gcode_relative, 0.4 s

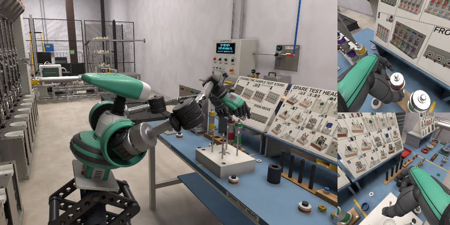R 671 -198 1080, 46 22 -86, 43 -90 0, 51, tips 15 1 125, 15 92 125, 6 43 74, -10 40 66, -21 39 59. L 787 31 985, 42 -26 -87, -49 -87 2, 38, tips 15 -10 124, 15 -83 125, 7 -44 74, -10 -40 66, -22 -39 59. Base. Camera -129 -1199 1407, 38 89 -25, 92 -39 0

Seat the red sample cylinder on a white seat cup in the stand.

T1 G91 G1 X0.0 Y0.0 Z0.0 A0.0 B0.0 C0.0 S51.6
T2 G91 G1 X0.7 Y-0.6 Z-2.1 A0.0 B0.0 C0.0 S38.6
